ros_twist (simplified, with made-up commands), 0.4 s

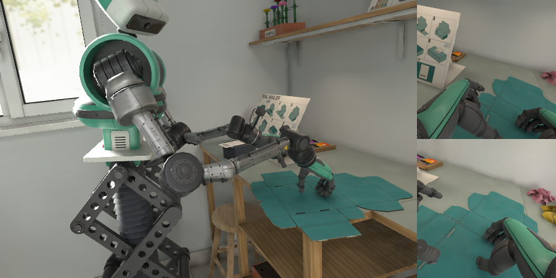R 550 -140 25, -11 34 -94, 99 9 -9, 40, tips 15 19 124, 21 74 125, 4 75 125, -13 74 122, -28 77 109. L 528 -36 91, 49 -51 -71, -72 -69 0, 72, tips 15 12 123, 15 -106 124, 6 -44 75, -10 -40 66, -21 -39 60. Base. Camera 180 -1002 422, 7 97 -23, 99 -9 -9

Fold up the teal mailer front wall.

right_twist: {linear: {x: -0.009, y: 0.001, z: 0.031}, angular: {x: -0.01, y: -0.01, z: -0.01}}
right_gripper: {position: 0.030}
right_thumb: {thumb_x: 0.002, thumb_y: 0.023, thumb_z: -0.004}
right_index: {index_x: 0.000, index_y: -0.011, index_z: -0.001}
right_middle: {middle_x: -0.001, middle_y: -0.007, middle_z: 0.000}
right_ring: {ring_x: 0.000, ring_y: 0.000, ring_z: 0.000}
right_little: {little_x: 0.000, little_y: -0.003, little_z: 0.000}
left_twist: {linear: {x: 0.038, y: -0.025, z: -0.031}, angular: {x: 0.00, y: 0.00, z: -0.41}}
left_gripper: {position: 0.057}
left_thumb: {thumb_x: 0.000, thumb_y: -0.018, thumb_z: 0.005}
left_index: {index_x: -0.001, index_y: 0.019, index_z: 0.004}
left_middle: {middle_x: -0.001, middle_y: -0.001, middle_z: -0.004}
left_ring: {ring_x: 0.000, ring_y: -0.001, ring_z: -0.002}
left_little: {little_x: -0.001, little_y: 0.000, little_z: -0.003}
cmd_vel: {linear: {x: 0.000, y: 0.000}, angular: {z: 0.000}}
